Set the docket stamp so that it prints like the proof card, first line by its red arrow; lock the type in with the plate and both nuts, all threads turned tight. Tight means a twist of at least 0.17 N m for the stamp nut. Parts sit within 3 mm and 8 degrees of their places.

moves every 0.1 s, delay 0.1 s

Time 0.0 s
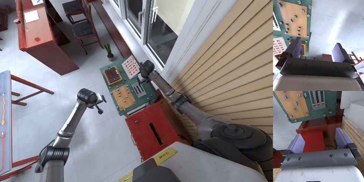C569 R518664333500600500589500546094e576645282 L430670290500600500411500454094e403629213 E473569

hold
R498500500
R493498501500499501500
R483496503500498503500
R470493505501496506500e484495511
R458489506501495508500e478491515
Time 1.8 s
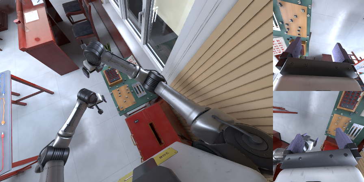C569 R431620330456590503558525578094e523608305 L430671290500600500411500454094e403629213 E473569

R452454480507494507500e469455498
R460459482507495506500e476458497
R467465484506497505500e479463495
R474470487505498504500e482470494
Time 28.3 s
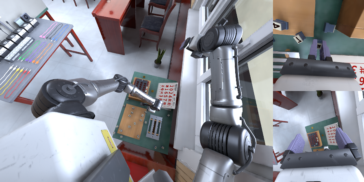C569 R571596340505582557591519464094e566583236 L529720289481598507534500594016e468644316 E557568

hold
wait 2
L501492500
L502484500500498500508
L502479500499492499500
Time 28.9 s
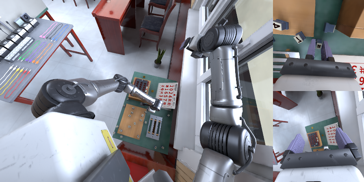C569 R571596340505582557591519464094e566583236 L529719288481598507534500594020e468644316 E557568

L500480499499484498500
L499487498499472497500
L498495497500461495500
L498499497500454494500
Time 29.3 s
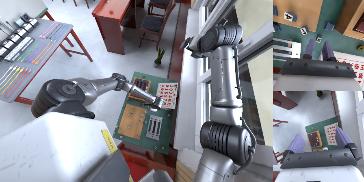C569 R571596340505582557591519464094e566583236 L530711288483598502512500599028e465644318 E557568

L497499497501451494500
L498499499503449494500e478512489
L498500499504450494500
L498503500504453495500
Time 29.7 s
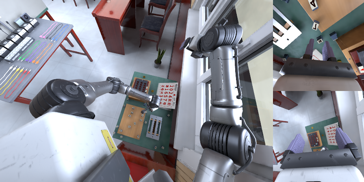C569 R571596340505582557591519464094e566583236 L529710287493600495446500584028e456649314 E557568

L498507499504459497500
L499506499503470498500
L500503500503481499500
L500500501502491499500
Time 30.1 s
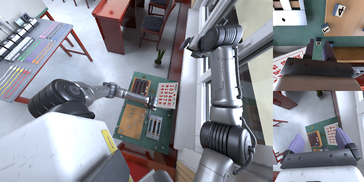C569 R571596340505582557591519464094e566583236 L528712287500600498409500541028e449654307 E557568

hold
L500500500500500500500
hold
hold
L499503500500501500500
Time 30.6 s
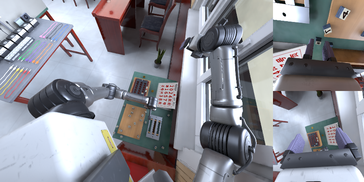C569 R571596340505582557591519464094e566583236 L528712287500600500406500534028e449655305 E557568

L499507500
L499511500500501500500
L500513500
L500513500
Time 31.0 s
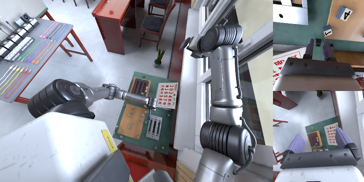C569 R571596340505582557591519464094e566583236 L528716287500600500406500535028e449655305 E557568

L500509500
L499504500
L500501500
hold
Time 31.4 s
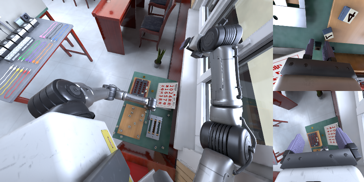C569 R571596340505582557591519464094e566583236 L528719287500600500406500535028e449655304 E557568

L500500500500500500479
L500500500
hold
hold
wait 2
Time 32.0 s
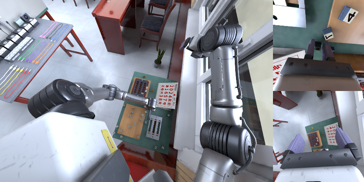C569 R571596340505582557591519464094e566583236 L528719287500600500406500535020e449655304 E557568

hold
hold
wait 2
L500493500
L500484500500501500500
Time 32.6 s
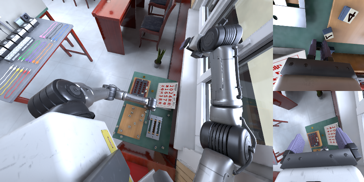C569 R571596340505582557591519464094e566583236 L528719287500600500406500535016e449655304 E557568

L499471502500504500500e498493514
L497463505500509500500
L494465510500521500500
L491473514500534501500
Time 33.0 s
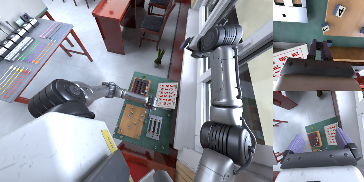C569 R571596340505582557591519464094e566583236 L527708288501600500409501541016e448653309 E557568

L488483517500544501500
L487490520500550500500
L486493522500553500500
L486493522500554500500
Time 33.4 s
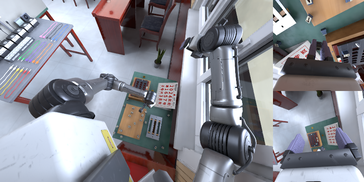C569 R571596340505582557591519464094e566583236 L523700294500600500446500584016e446645321 E557568

L486493522500555500500
L486493521500555500500
L485493521500554500500
L486493522500554500500
